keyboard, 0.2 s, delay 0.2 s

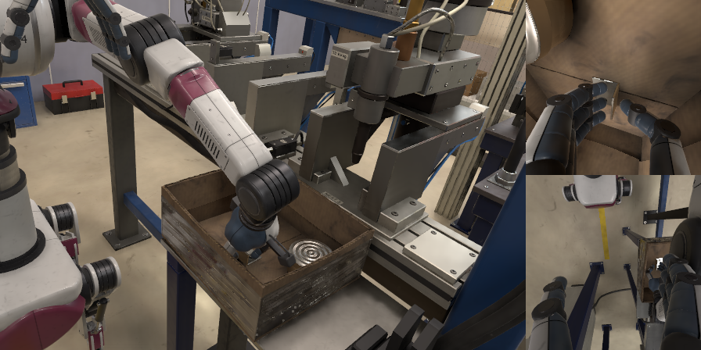R -261 160 589, 0 100 0, 75 0 66, 126, tips 0 -75 145, 23 74 147, 0 74 147, -23 74 147. L 20 515 607, -10 89 45, -72 25 -64, 18, tips 0 18 144, 23 -17 146, 0 -17 146, -23 -17 146. Camera 1349, 6 49 87, 99 -12 0

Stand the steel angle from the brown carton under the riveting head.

L> x7 thumb 0 -2 0 index 0 2 0 middle 0 2 0 ring 0 2 0
